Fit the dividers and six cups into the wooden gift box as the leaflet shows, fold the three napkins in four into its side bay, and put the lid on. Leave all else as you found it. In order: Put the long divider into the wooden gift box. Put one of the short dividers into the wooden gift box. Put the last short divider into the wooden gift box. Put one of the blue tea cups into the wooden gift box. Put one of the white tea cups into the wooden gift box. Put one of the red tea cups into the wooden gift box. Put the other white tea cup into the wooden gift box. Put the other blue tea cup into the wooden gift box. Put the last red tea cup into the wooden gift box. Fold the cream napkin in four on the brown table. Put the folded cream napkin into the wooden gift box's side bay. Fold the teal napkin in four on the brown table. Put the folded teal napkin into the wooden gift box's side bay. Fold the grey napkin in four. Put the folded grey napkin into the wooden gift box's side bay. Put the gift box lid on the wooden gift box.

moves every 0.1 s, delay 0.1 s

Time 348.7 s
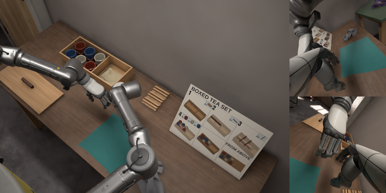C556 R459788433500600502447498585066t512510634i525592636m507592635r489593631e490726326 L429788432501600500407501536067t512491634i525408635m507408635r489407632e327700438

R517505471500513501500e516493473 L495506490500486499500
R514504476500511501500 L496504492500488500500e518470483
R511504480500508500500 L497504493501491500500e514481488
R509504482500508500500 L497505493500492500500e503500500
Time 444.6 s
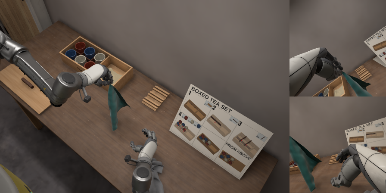C556 R482780380454556569576485563059t512513634i525588635m506589635r489589631e501746243 L450731423524593529440538430000t518452633i527441636m506448634r489449632e344683435

Lt501490496
Lt501490496
Lt501490496
Lt501489496
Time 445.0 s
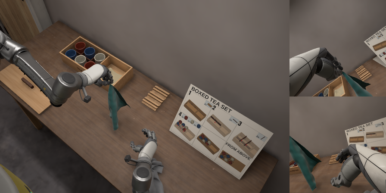C556 R482780380454556569576485563059t512513634i525588635m506589635r489589631e501746243 L450731423524593529440538430000t518452633i527441636m506449634r489449632e344683435

Lt501489496
Lt501490496
Lt501490496
Lt501490496
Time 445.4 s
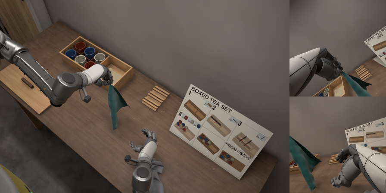C556 R482780380454556569576485563059t512513634i525588635m506589635r489589631e501746243 L450731423524593529440538430000t518452633i527441636m506449634r489449632e344683435

Lt501490496
Lt501489496
Lt501489496
Lt501490496
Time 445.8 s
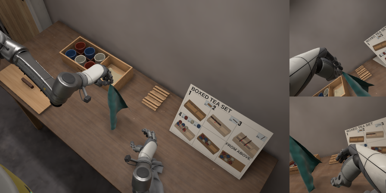C556 R482780380454556569576485563059t512513634i525588635m506589635r489589631e501746243 L450731423524593529440538430000t518452633i527441636m506448634r489449632e344683435

Lt501490496
Lt501490496
Lt501490496
Lt501489496
Lt501489496
Lt501490496
Lt501490496
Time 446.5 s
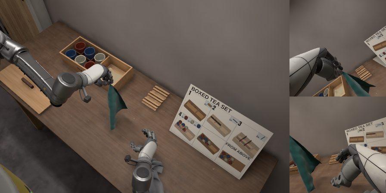C556 R482780380454556569576485563059t512513634i525588635m506589635r489589631e501746243 L450731423524593529440538430000t518452633i527441636m506448634r489449632e344683435

Lt501490496
Lt501490496
Lt501489496
Lt501489496
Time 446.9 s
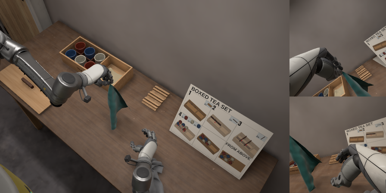C556 R482780380454556569576485563059t512513634i525588635m506589635r489589631e501746243 L450731423524593529440538430000t518452633i527441636m506449634r489449632e344683435

Lt501490496
Lt501490496
Lt501490496
Lt501490496
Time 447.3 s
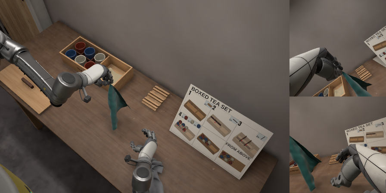C556 R482780380454556569576485563059t512513634i525588635m506589635r489589631e501746243 L450731423524593529440538430000t518452633i527441636m506449634r489449632e344683435

Lt501489496
Lt501489496
Lt501490496
Lt501490496
Lt501490496
Lt501490496
Lt501490496
Lt501489496
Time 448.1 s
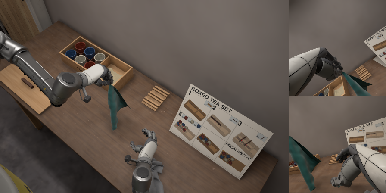C556 R482780380454556569576485563059t512513634i525588635m506589635r489589631e501746243 L450731423524593529440538430000t518452633i527441636m506449634r489449632e344683435

Lt501489496
Lt501490496
Lt501490496
Lt501490496
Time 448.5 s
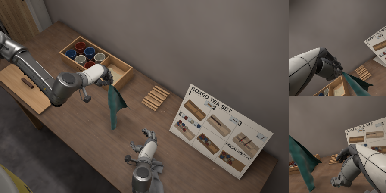C556 R482780380454556569576485563059t512513634i525588635m506589635r489589631e501746243 L450731423524593529440538430000t518452633i527441636m506449634r489449632e344683435

Lt501490496
Lt501489496
Lt501489496
Lt501490496
Lt501490496
Lt501490496
Lt501490496
Lt501490496
Lt501489496
Lt501489496
Lt501490496
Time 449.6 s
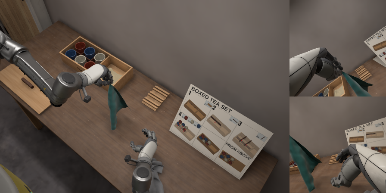C556 R482780380454556569576485563059t512513634i525588635m506589635r489589631e501746243 L450731423524593529440538430000t518452633i527441636m506449634r489449632e344683435

Lt501490496
Lt501490496
Lt501490496
Lt501489496
Lt501489496
Lt501490496
Lt501490496
Lt501490496
Lt501490496
Lt501490496
Lt501489496
Lt501489496
Lt501490496
Lt501490496
Lt501490496
Lt501490496
Lt501490496
Lt501489496
Lt501489496
Lt501490496
Lt501490496
Lt501490496
Lt501490496
Lt501490496
Lt501489496
Lt501489496
Lt501490496
Lt501490496
Lt501490496
Lt501490496
Lt501490496
Lt501490496
Lt501489496
Lt501489496
Lt501490496
Lt501490496
Lt501490496
Lt501490496
Lt501490496
Lt501489496
Lt501489496
Lt501490496
Lt501490496
Lt501490496
Lt501490496
R498498501t500502500i500499500m500499500r500499500 Lt501490496
R498498504t501505500i500495500m500495500r500495500e502499508 Lt501490496
R497498508500500501500t500501500i500499500m500499500e503499512 Lt501489496
R497498514499500501500t500505500i500498500m500499500e505498518 Lt501489496
R497498519t500501500i500499500m500499500e506498523 Lt501490496
